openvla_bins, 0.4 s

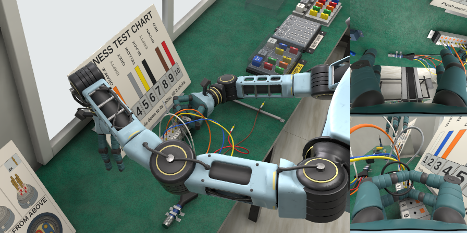R 4 7 1485, -75 45 -49, -66 -53 52, 0, tips 19 -4 109, 19 6 109, -19 5 109, -19 -6 109. L -128 75 1274, 32 70 64, 33 -71 62, 112, tips 19 66 131, 19 -66 131, -19 -66 131, -19 66 131. Base. Camera 1121, 1 -71 -70

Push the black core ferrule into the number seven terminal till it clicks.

128 128 129 128 128 128 0 128 128 128 128 128 128 128 128 128 128 128 128 128 128 128 128 128 128 255 128 128 128 128 128 128 128 128 128 128 128 128 128 128 128
